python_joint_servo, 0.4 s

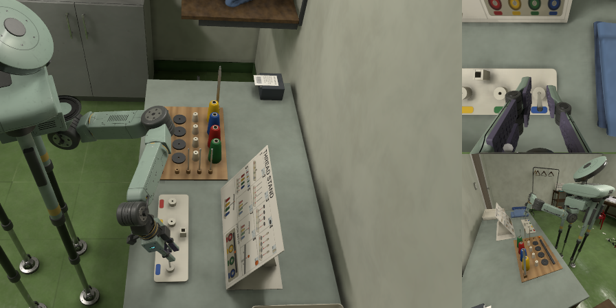R joints 28 109 90 96 95 93 77, 427 -544 922, 38 -14 -91, -35 -94 0, 22. Torso joints 614. Base. Camera 230 -1210 2187, 33 58 -74, 91 -41 8
arm.servo_j([0.494, 1.901, 1.574, 1.683, 1.650, 1.630, 1.338])
arm.gripper.move(0.022)
torso.move(0.614)
base.move(0.000, 0.000, 0.000)

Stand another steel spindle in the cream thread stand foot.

arm.servo_j([0.495, 1.924, 1.551, 1.684, 1.625, 1.650, 1.337])
arm.gripper.move(0.032)
